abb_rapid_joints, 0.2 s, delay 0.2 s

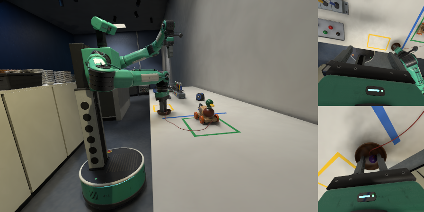R joints 48 69 -60 118 73 -88 75, 472 -368 823, -1 0 -100, -49 -87 1, 36. L joints 106 0 -76 72 -79 108 -105, 569 -102 1172, 0 0 -100, 0 -100 0, 110. Torso joints 592. Camera 398 -1280 1062, 5 97 -22, 100 -7 -7
T_ROB_R: MoveAbsJ [48.5,68.6,-60.3,117.8,73.1,-88.4,74.9], vmax, fine, tool0;
T_ROB_R: g_MoveTo 36.3;
T_ROB_L: MoveAbsJ [105.9,0.5,-76.4,71.7,-78.7,107.6,-105.1], vmax, fine, tool0;
T_ROB_L: g_MoveTo 110.0;
Set_torso [592.3];

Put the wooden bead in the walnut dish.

T_ROB_R: MoveAbsJ [49.4,69.0,-59.6,118.3,74.3,-89.7,75.0], vmax, fine, tool0;
T_ROB_R: g_MoveTo 44.3;
